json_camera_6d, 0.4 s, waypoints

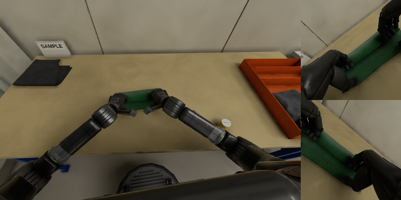R 19 9 693, -16 37 92, -27 -91 32, 28, tips 15 27 123, 21 69 125, 4 70 125, -12 67 121, -29 72 109. L -140 29 677, 8 34 94, -1 94 -34, 29, tips 16 -26 123, 21 -70 125, 4 -70 125, -12 -70 122, -28 -71 109. Base. Head -8 52. Camera 586, 0 -59 -81
{"right": {"position": [0.019, 0.009, 0.693], "rotation": [-0.949, 0.199, -0.243, -0.272, -0.908, 0.320], "gripper": 0.028, "thumb": [0.015, 0.027, 0.123], "index": [0.021, 0.069, 0.125], "middle": [0.004, 0.070, 0.125], "ring": [-0.012, 0.067, 0.121], "little": [-0.029, 0.072, 0.109]}, "left": {"position": [-0.140, 0.029, 0.677], "rotation": [0.997, -0.020, -0.078, -0.007, 0.940, -0.341], "gripper": 0.029, "thumb": [0.016, -0.026, 0.123], "index": [0.021, -0.070, 0.125], "middle": [0.004, -0.070, 0.125], "ring": [-0.012, -0.070, 0.122], "little": [-0.028, -0.071, 0.109]}, "base": [0.000, 0.000, 0.000], "head": [-0.140, 0.909]}

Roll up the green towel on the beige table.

{"right": {"position": [0.019, 0.009, 0.696], "rotation": [-0.950, 0.185, -0.252, -0.273, -0.882, 0.383], "gripper": 0.043, "thumb": [0.015, 0.014, 0.124], "index": [0.021, 0.072, 0.125], "middle": [0.004, 0.072, 0.125], "ring": [-0.013, 0.070, 0.122], "little": [-0.028, 0.072, 0.109]}, "left": {"position": [-0.140, 0.029, 0.681], "rotation": [0.997, -0.028, -0.078, -0.006, 0.913, -0.408], "gripper": 0.041, "thumb": [0.015, -0.020, 0.124], "index": [0.021, -0.070, 0.125], "middle": [0.004, -0.071, 0.125], "ring": [-0.012, -0.068, 0.122], "little": [-0.028, -0.070, 0.109]}, "base": [0.000, 0.000, 0.000], "head": [-0.140, 0.909]}
